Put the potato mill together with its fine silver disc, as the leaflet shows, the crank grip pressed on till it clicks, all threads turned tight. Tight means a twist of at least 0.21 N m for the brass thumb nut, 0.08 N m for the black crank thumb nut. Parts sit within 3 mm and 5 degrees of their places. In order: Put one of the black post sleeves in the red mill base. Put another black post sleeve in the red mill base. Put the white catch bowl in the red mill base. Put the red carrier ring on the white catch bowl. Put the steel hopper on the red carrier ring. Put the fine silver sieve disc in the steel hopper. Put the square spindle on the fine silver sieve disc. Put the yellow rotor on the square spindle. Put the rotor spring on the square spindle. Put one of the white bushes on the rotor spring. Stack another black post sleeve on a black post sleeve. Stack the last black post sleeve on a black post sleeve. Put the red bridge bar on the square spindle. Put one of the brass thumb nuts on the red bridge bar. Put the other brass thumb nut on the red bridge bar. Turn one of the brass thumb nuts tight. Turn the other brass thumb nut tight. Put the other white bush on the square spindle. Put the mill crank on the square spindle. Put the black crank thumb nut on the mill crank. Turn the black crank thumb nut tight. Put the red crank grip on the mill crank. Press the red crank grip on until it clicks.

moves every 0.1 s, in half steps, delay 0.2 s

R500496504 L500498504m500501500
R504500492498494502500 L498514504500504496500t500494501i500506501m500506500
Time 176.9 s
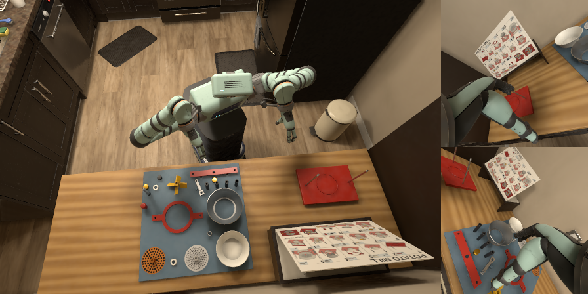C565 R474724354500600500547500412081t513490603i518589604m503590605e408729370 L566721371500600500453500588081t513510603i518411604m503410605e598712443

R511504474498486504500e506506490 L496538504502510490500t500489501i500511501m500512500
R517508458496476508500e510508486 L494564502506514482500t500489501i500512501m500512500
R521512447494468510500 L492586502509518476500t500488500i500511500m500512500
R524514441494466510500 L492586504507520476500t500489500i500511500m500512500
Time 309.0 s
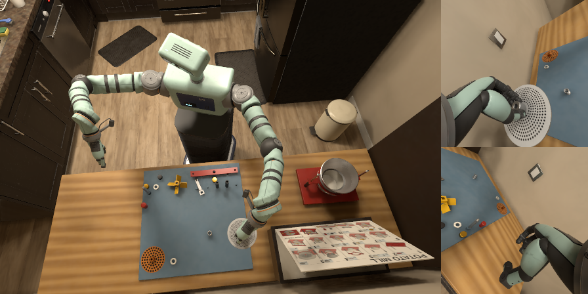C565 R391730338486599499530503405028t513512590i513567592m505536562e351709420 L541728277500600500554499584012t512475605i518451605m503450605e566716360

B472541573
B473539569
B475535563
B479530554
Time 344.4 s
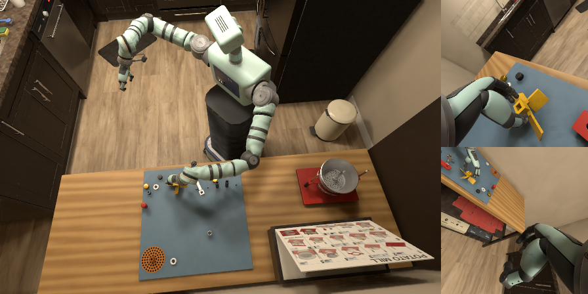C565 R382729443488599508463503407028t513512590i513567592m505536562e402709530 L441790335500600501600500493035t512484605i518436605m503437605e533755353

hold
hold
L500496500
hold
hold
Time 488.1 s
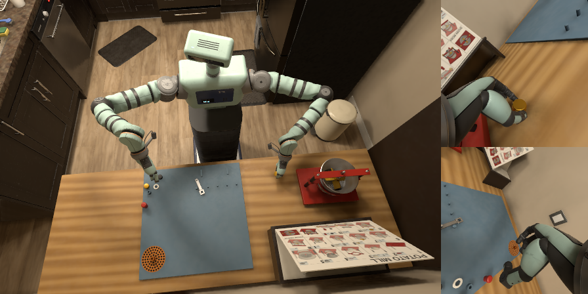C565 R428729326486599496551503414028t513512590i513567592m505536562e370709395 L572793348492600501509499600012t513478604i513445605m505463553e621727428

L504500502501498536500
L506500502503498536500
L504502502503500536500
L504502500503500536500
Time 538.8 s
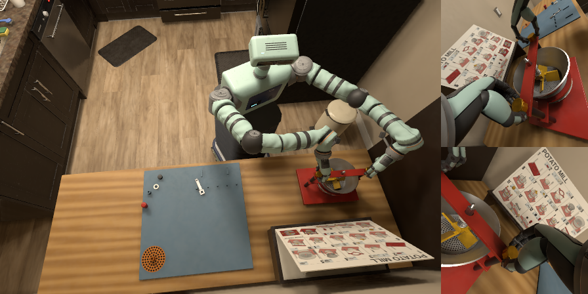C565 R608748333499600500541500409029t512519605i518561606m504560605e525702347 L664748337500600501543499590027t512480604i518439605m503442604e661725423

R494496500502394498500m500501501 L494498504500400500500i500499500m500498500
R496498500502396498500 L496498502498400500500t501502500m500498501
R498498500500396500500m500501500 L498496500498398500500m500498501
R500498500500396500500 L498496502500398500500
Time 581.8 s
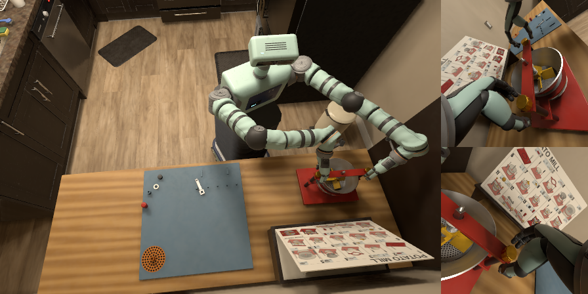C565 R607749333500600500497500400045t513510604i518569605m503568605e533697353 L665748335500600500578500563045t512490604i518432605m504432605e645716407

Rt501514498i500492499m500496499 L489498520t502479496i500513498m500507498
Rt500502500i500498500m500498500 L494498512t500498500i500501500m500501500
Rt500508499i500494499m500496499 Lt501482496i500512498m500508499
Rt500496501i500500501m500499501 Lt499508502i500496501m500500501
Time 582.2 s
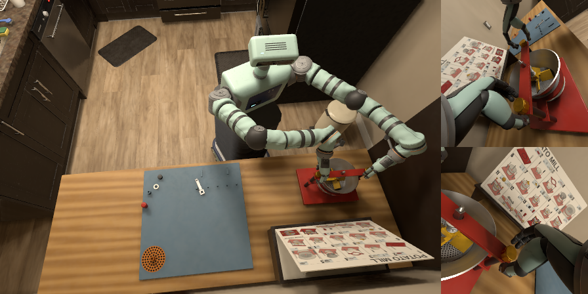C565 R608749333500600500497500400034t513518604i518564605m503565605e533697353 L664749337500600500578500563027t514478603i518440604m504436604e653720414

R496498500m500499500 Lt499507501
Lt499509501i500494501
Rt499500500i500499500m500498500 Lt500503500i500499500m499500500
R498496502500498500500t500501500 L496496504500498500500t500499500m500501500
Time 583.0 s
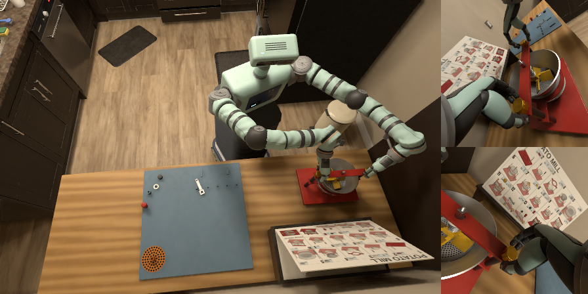C565 R607749333500600500503500400034t513516605i517563606m503562605e531697351 L664749337500600500574500567034t513484604i518437605m504438605e656721417

R496498500502402500500 L496496504500406498500
R496496500502396498500 L494496504498400500500
R496496500500396498500 L494496502498400500500
R496498500500396498500 L496496502498400502500
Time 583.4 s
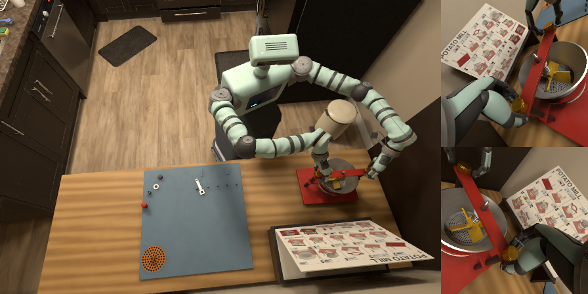C565 R607749333499600500566501425034t513516605i517563606m503562605e517708342 L664749337501600501516499599033t513484604i518437605m504438605e666720431

R498498500502396498500 L498496502498398502500
R500498498502394500500 L498498500500398500500
R500498500500396500500 L498496500500398500500
R498498500500396498500 L498496502500398500500
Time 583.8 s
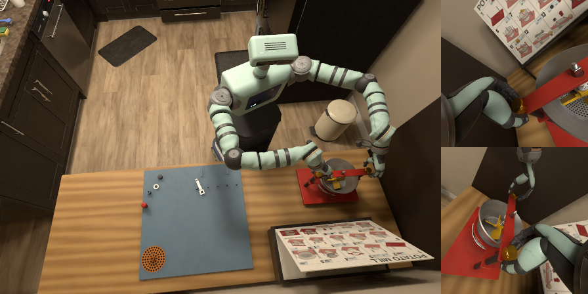C565 R607749333499600500599501484034t513516605i518563606m503562605e513721339 L663749338500600500451500587033t513484604i518437605m504438605e664712430

R498498502500396498500 L498496502500398500500
R500496504500394500500 L496496502502398498500
R500496506500418500500 L496494504502398498500
R498498506498462498500 L496494504500398500500
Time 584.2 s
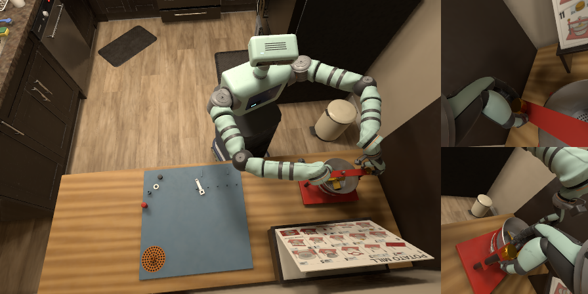C565 R607749332500600500580500560034t513516605i517563606m503562605e529723345 L663749337499600500404499528033t513484604i518437605m504438605e653706417

R496496504498490500500 L494494502500422500500
L490494502502464498500
hold
L498496506500498500500
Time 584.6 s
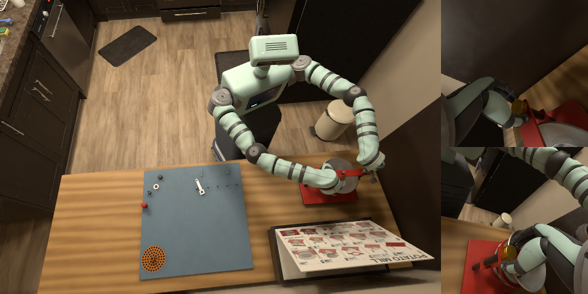C565 R608749333500600501560499580034t513516605i517563606m503562605e535722348 L663749337500600500406500466033t513484604i518437605m504438605e638706405

hold
R498498504
hold
Rt500503500i500496500m500497500 Lt500497500i500502500m500503500
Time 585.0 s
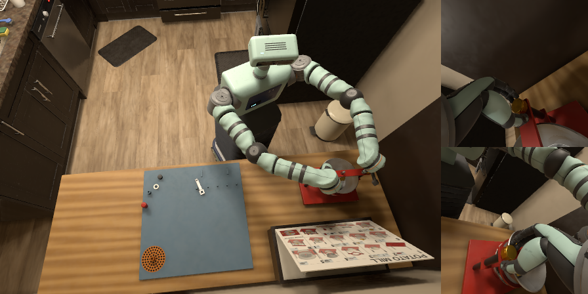C565 R608749333500600500561500580034t513516605i517563606m503562605e535722348 L663748337500600500407500464033t513484604i518437605m504438605e638706405

R496496502500502500500t500505500i500494500m500495500 L496498504500502500500t500495500i500505500m500505500
R498496502500506500500m500495500 Lm500505500
R498498504500516500500t500504499i500496499m500499499 Lt500496500i500505500m500505500
R496498504498528500500t501518495i500488496m500495498 L498496504500502500500t500501500i501500500m499500500
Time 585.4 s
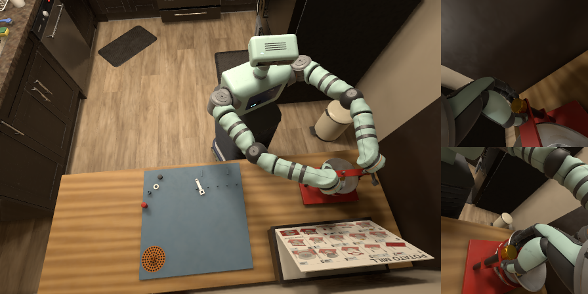C565 R608749332500600500562500579027t513519605i517559606m503559605e534722348 L663749337500600500406500465027t513481604i518440605m504441605e638706405

R494498502500558500500t503528489i499481493m500492497 L498496502500506500500t502482495i500511497m500505498
R496496502500586500500t504532485i499478491m501490496 L496496502500512500500t504465484i499522491m500511495
R496496502500598500500t505529487i499479492m501493498 L496496504500526500500t506456474i499529486m501516493
R498496504500600498500t505525490i500482494m500495499 L500496506500538500500t505460476
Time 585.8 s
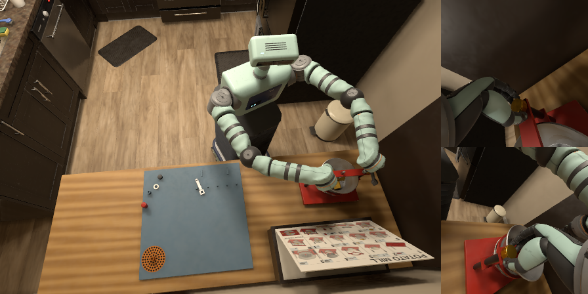C565 R607749332499600500589501545018t511524603i517556605m503554603e522724341 L663749337500600500405500470019t513476604i518444605m503444605e640705406

R498496504500600498500t504519493i500485495m500497499 L500496506498544500500t504461477i499529486m501517493
R498496504500600500500t504513496i499489497m500499500 L500496506498544500500t503465481i500527488m501515494
R500496504500600500500t504508498i499492498m500501500 L500496506500544502500t501470485i499522491m501512495
R500496504500600500500t504505499i499495499m500501500 L500496506500546502500t500476490i499517494m500510496e531502529
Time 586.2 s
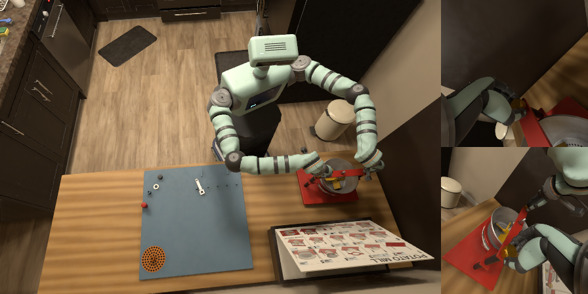C565 R607749332500600500598500480018t511524604i519556605m503554604e512716339 L663749337501600500400501496017t515474604i518444605m503444605e648705413

R500496504500600500500t503503499i499496499m500502500 L500496506500546500500t498483494i501513496m500507497
R500496504500602500500t503502500i499498500m500502501 L500496506500542500500t496489497i503510498m501505499
R500496504500602500500t502503499i499497499 L500496504500526500500t495493498i501507498m501503499
R500496502498594502500t503508498i500494498m500499500 L500496504500510500500t495493498i500505499
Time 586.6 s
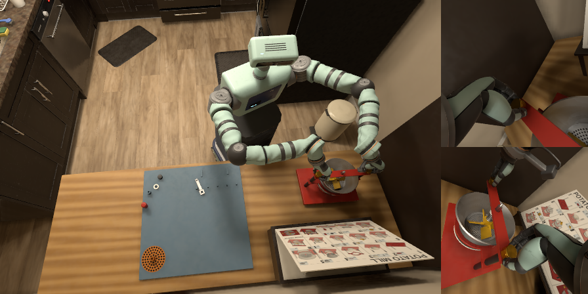C565 R607749333500600501558501418022t512522604i518557605m503556604e520703344 L663749337500600500404500530019t515475604i517444605m503445605e655706420

R498496502498560502500t504515496i500490497m500497499 Lt496494498
Rt504521493i500488496m500495498 Lt498489497i499507498m500505498
Rt505524492i499486496m500495498 Lt499482494i499512496m500507497
Rt505522492 Lt499477492i499516495m500509497
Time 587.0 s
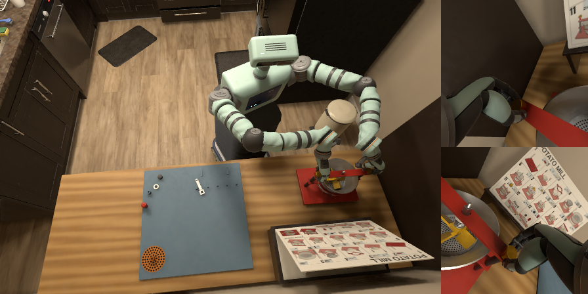C565 R607749333501600500506500400020t512522604i518555605m503554604e530697351 L663749337500600500407500537020t513477604i518444605m503444605e656706420

Rt504517495i499488497 Lt499481494i499512496m500507497
R498496502500498502500t501506499i500496499m500499500 L500496504500498500500t500494498i500504499m500502499
R498496502500496502500t500499500i500501500m500501500 L500496504500494500500t500501500i500499500m500499500
R498496502500486500500t500499500i500501500m500502500 L500496506500484500500t500502500i500498500m500498500
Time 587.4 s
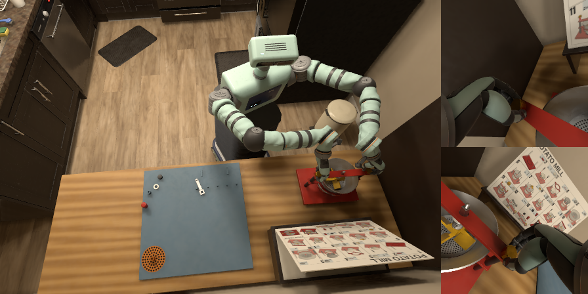C565 R607749333500600500507500400020t512522604i518556605m503554604e530697351 L663749337500600500407500537019t513476604i518444605m503444605e656706420

R498496502500472500500t500498500i500502500m500503500 L500496506500472500500t500502500i500497500m500498500
R498498500502442500500t500498500i500502500m500503500 L498498504500450500500t499502500i500497500m500497500
R498498500502414500500t500497499i500503499m500503500 L496498502500430500500t499504500i500496500m500495500
R496498500500402500500t500498500 L494496500500422498500t499505500
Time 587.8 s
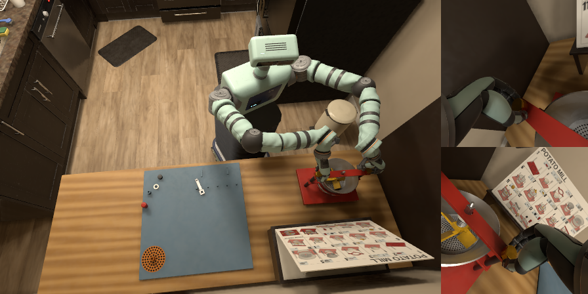C565 R607749333500600500524500403024t512520604i518558605m503556604e525700347 L663749338500600500402500521025t514480604i518441605m503442605e652704416

R496498500500400500500m500502500 L494494500500426498500t499504500i499498500m501497500
R498496500502400500500t501499501i500502501m500503501 L496494502500454498500t500502500
R500496502502398498500t501499501
R500496504500398498500m500502501
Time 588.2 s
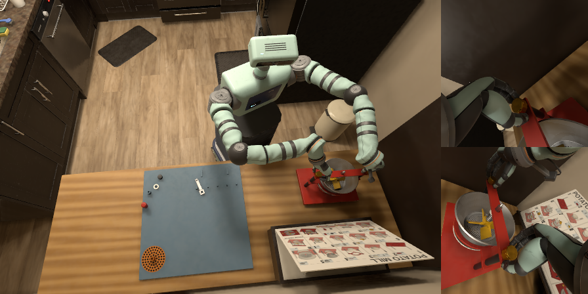C565 R607749333499600500583501444029t511518604i518560604m503559604e513713340 L663749337500600500406500467034t513484604i518438605m503438605e638705405

R500496504500400498500t501499500 L500498506500500500500
R500498502500400500500m500501500
R500498500500400500500
R500498502500400500500
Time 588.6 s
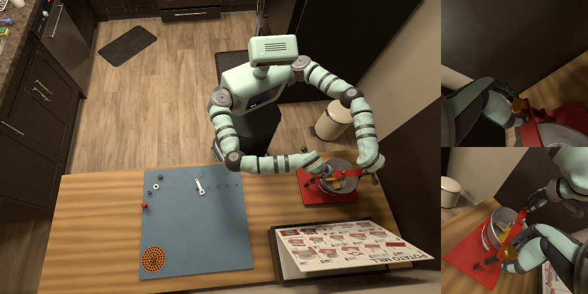C565 R607749333500600500599500517032t513517605i518562606m503561605e517723340 L663748338500600500407500464034t513484604i518438605m504437605e638705405

R500498504500406500500i500501500
R500496506500440498500
hold
R496496504
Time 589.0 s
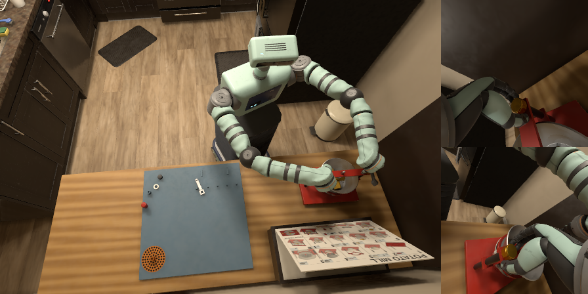C565 R608749332501600501562499579033t513517604i518562606m503562605e534722347 L663749337500600500407500465034t513484604i518438605m504437605e638705405

hold
Rt500503500i500497500m500498500 Lt500497500i500502500m500502500
Rt500505500i500494500m500495500 Lt500495500i500504500m500505500
R498498504498502502500 L500498504500502500500i500504500
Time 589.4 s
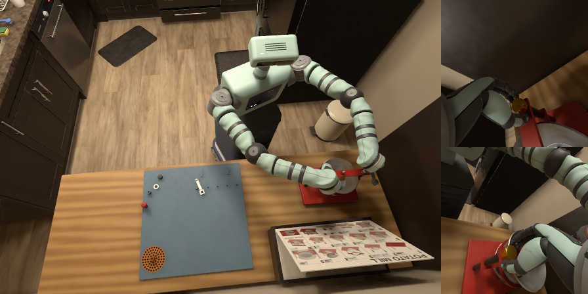C565 R607749333501600501561499579033t513517604i518562606m503562605e534722347 L663749337500600500407500465033t513484604i518438605m504438605e638705405

Rt500504500i500495500m500495500 Lt500496500i500504500m500505500
R496496502500502500500t500504499i500496499m500499500 L498496504500502500500t500496500i500504500m500504500
R496496502500506500500t502521493i499485495m501494498 L496496504500506500500t500493498i500504499m500502499
R496496502500512500500t504536482i499475489m501489495 L496496504500512500500t502476492i500515495m500506497
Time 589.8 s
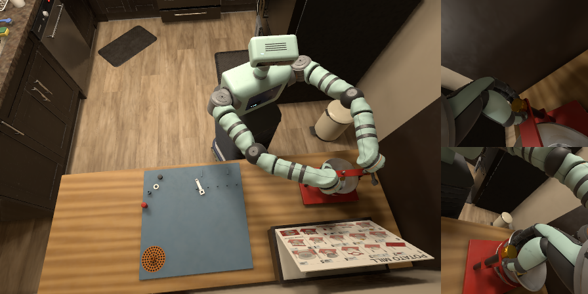C565 R608749333500600500562500579023t513521604i518557606m503556605e534722347 L663749337500600500406500466024t513479604i518442605m504444605e638705405

R496496504500524498500t506540477i498471486m501487494 L498496504500524500500t504464483i499524490m500511495
R498496504500538498500t506538479m500489495 L498496504500538500500t504463481i499526489m500512495
R498496502500544500500t506537480 L500496504498544500500t504467484i500525490
R498496504500546500500t505532485i499475490m500491497 L500496506498544500500t504465482i502527488m501512495
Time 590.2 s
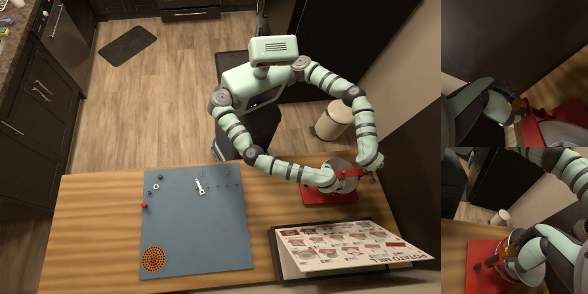C565 R607749333500600500572500569018t512525603i516556605m504554604e528724344 L663749337500600501402500479019t513476604i516443605m503446604e644704409

R498496504500546500500t506526490i497481493m500493498 L500496504500544500500m501511496
R498496502500544500500t506519494i499486496m500496499 L500496504500544502500t500469485i504524491m501509497
R498496500500544500500t506512497i502490497m500498499 L500496502500546502500t498475490i502520494m501507498
R498496500500542498500t505506499i501494499m501500500 L500496500500542500500t497482494i499514496m501504499
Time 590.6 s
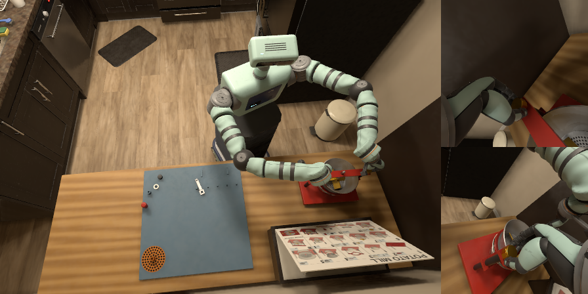C565 R607749333500600500593500537019t510524604i517556605m503554604e519724340 L663749338500600500402500518018t516475604i518443605m503447604e652705417

R498496502500526498500t505504499i499495499m500501500 L498496500500526500500t500489497i494508498m501502499
Rt505504499i499496499 Lt501490498i498507498
R498498502500502500500t506507499i499494499m500499500 Lt501494499i499505499m501500500
Rt506512497i499491497m500497499 L498496504t501497499i499503499
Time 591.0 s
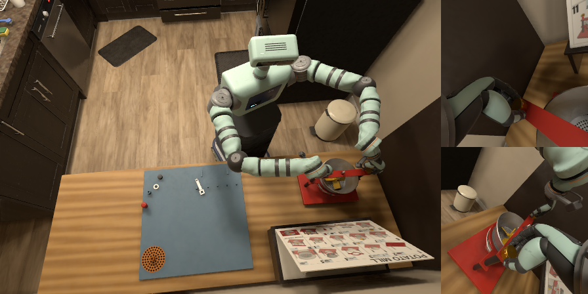C565 R607749333500600500598500518021t511522604i518556606m503556605e515723339 L663749338500600500407500537019t512477604i518444605m503445605e656706421

Rt506520494i499486495m501495498
R498496502500502500500t506521493i499485495m500494498 L498496504500502500500t501494499i499505499
R498496502500518500500t507522493i499484495 L498496504500518500500t501490498i499507498m500502499
R498496502500536500500t507522492 L498496504500534500500t502484496i499511497m500504499
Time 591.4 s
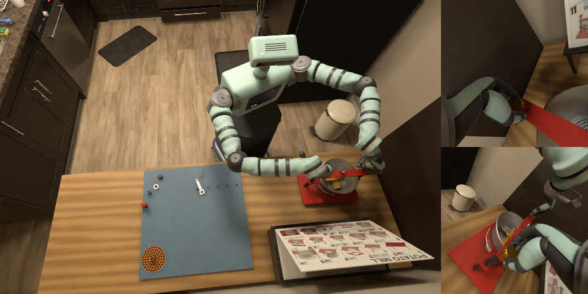C565 R607749332500600500599500517019t511523604i519556605m503554604e515723339 L663749338500600500407500538021t512478604i518443605m504445605e656706421

R498496504500542500500 L498498504500540500500t502483495i499512496m500505498
R498496504500542500500t507519494i498486496m501496499 L498498502500542500500t501484495i500513496
R498496502500542500500t508516495i498487496m501497499 L498496502500544500500t500487496i500511497
R498496502500540500500t508513496i498489496 L498496502498540500500m500504499
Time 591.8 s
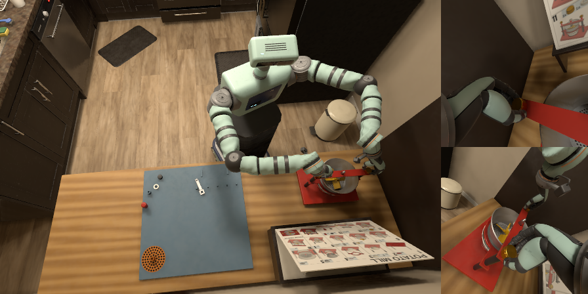C565 R607749332500600500599500488019t510524604i520556606m503554604e512720339 L663749338500600501422500562019t513476604i517444605m504445605e661709426

R498496504498526500500t508510498i498491498m500498500 L498496502498524500500t500488496i499510497m500503499
Rt507508498i498493498m500499500
Lt501488497
Rt506507499i498494499m500499500
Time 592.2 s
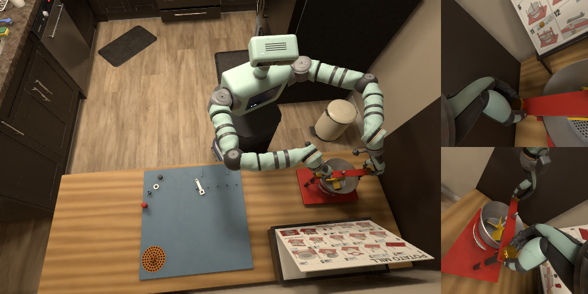C565 R607749333500600500595500469020t510522604i519556606m503555605e512716339 L663749338500600500435501576020t513477604i518444605m503445605e663711429

Rt507508498i498493498m500499499 Lt501486496i500511497
Rt508510498i498492498m500498499
Rt505510498
Rt502513497i499490497m500496499 Lt501487496i499510497
